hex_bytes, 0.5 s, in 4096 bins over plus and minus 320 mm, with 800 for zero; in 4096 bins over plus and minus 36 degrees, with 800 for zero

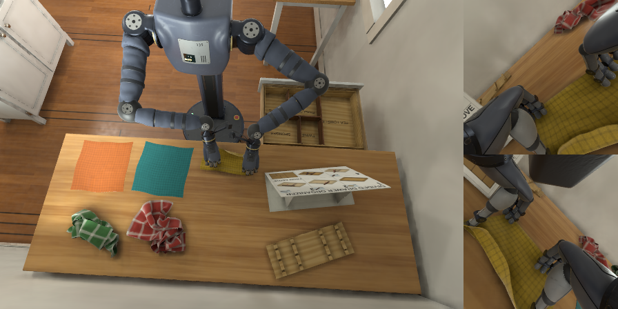R -63 1036 300, 2 100 -7, 22 -8 -97, 65, tips 6 -25 117, 21 56 126, 4 55 125, -13 56 121, -28 59 109. L 83 1036 260, -1 100 -7, 14 7 99, 66, tips 6 25 117, 21 -56 125, 4 -56 125, -12 -57 122, -28 -59 109. Base. Camera 1202, 1 95 30, 100 -1 0

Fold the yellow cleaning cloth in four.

7FE7F87E87367F084851680080080080080080080080080080080080080080080080F8157EF8CF8037FB510800800800800800800800800800800800800800800800800800800
